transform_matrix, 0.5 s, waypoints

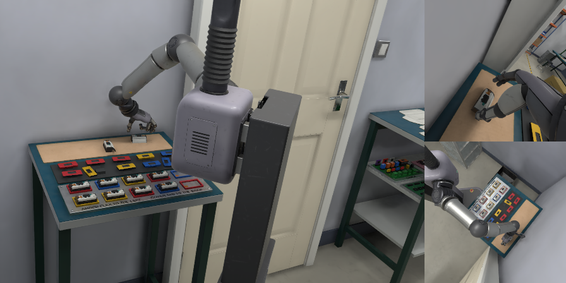R 432 -477 901, 20 -28 -94, -82 -57 0, 70, tips 12 -2 104, 20 80 106, 5 81 105, -8 34 55. Base. Camera -201 1023 1626, 21 -89 -41, -95 -28 13
matrix: 0.539 -0.819 0.197 0.432 -0.769 -0.574 -0.281 -0.477 0.343 0.000 -0.939 0.901; gripper: 0.070; thumb: 0.012 -0.002 0.104; index: 0.020 0.080 0.106; middle: 0.005 0.081 0.105; ring: -0.008 0.034 0.055
base: 0.000 0.000 0.000

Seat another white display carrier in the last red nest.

matrix: 0.536 -0.819 0.204 0.434 -0.766 -0.574 -0.289 -0.479 0.354 -0.001 -0.935 0.895; thumb: 0.013 -0.003 0.104; ring: -0.008 0.034 0.054
